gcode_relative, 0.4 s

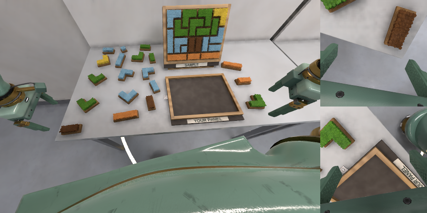R 254 -470 145, 1 0 -100, -77 64 -1, 110. L 430 381 82, 0 0 -100, -100 5 0, 110. Base. Head -14 61. Camera 150 -13 478, 47 -12 -88, -24 -97 0

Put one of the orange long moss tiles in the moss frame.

M100 (base) -7.6 -64.0 0.3
